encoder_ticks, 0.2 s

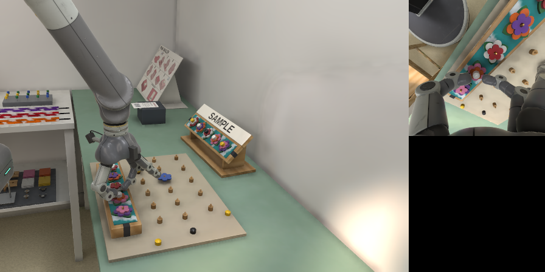R joints -13 15 5 133 -10 35 -40, 427 124 68, 2 3 -100, 64 77 3, 20, tips 0 -23 158, 30 124 157, 0 20 160, -30 122 159. Torso joints 707. Base. Camera 512 -727 585, 14 92 -38, 99 -13 7
1900,2217,2109,3564,1936,2447,1591,20,0,-23,158,30,124,157,0,20,160,-30,122,159,707,0,0,2048

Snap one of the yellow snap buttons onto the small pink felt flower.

1903,2208,2110,3563,1935,2457,1584,19,0,-23,158,30,124,157,0,21,160,-30,126,156,707,0,0,2048
